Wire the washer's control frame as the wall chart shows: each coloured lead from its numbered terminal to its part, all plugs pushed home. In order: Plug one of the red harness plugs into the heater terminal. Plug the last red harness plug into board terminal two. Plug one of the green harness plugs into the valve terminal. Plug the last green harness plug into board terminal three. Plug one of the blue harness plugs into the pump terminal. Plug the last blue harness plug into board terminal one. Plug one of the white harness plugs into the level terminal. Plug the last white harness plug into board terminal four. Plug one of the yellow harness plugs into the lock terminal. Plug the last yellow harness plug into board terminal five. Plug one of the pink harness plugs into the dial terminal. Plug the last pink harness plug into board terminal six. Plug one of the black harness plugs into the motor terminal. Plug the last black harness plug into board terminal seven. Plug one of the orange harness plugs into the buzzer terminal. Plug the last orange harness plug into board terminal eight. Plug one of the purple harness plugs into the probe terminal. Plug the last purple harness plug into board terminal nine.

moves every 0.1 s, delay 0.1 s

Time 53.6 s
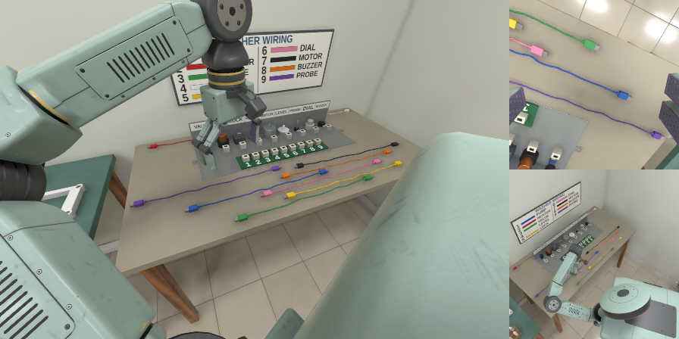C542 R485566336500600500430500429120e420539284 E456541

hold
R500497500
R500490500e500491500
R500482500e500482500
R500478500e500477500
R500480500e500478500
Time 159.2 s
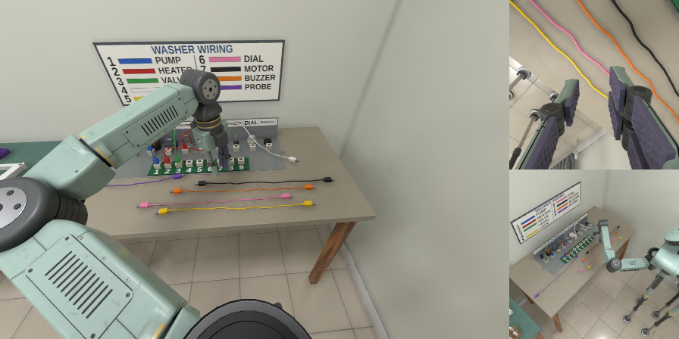C543 R470602360510599498559496581029e419560286 E495542

R512506482487483481500
R510509487490487484500
R509509491494491488500
R505505496497495494500
hold
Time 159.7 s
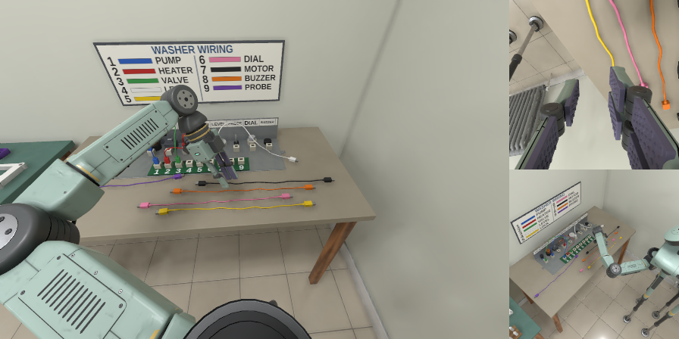C543 R476606352542589485533500594029e415570280 E495542

hold
hold
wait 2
R499501500
hold
hold
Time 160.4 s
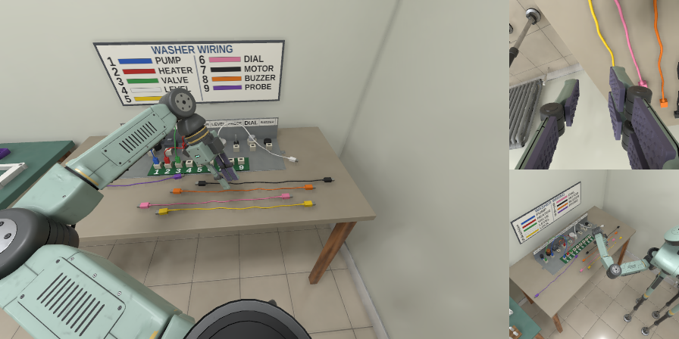C543 R476606352544588485532500595029e414570280 E495542

hold
B501498500
B503494500
B506487500
B508480500
B511473500
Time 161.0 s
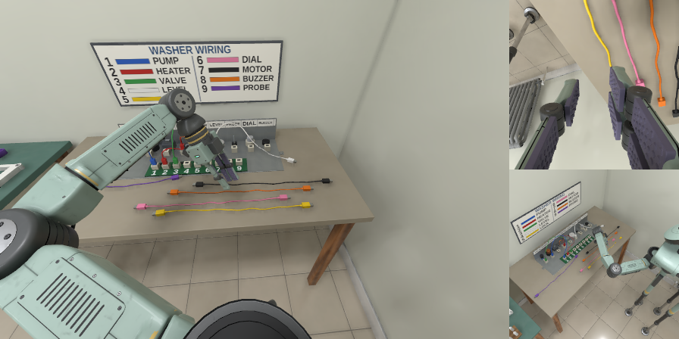C543 R476606352544588485532500595029e415570280 E495542

B513468500
B515464499
B516462499
B517460500
B517459500
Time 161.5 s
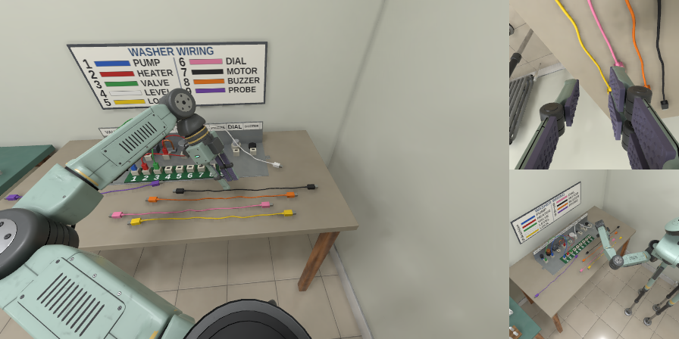C543 R476606352544588485532500595029e412570279 E495542

B516460500
B516461499
B514465500
B513469500
B510474500
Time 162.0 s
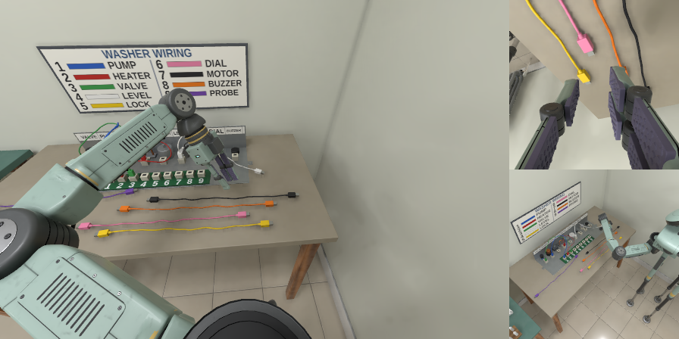C543 R476606352544589485532500595029e414570280 E495542

B508480499
B506487500
B503494500
R499500500500500499500
hold
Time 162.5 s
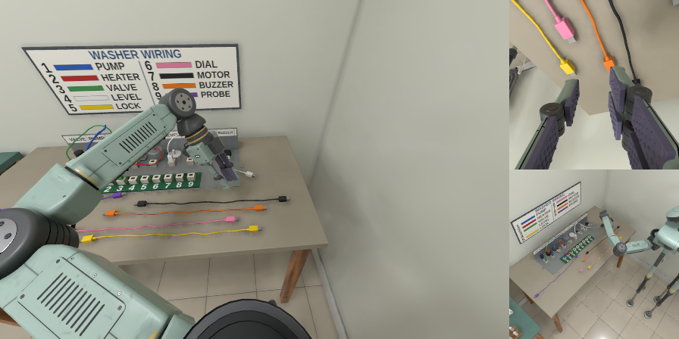C543 R476606352544588485532500595029e414570280 E495542

hold
R500500500
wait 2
R503502509
R506504521
R504505536
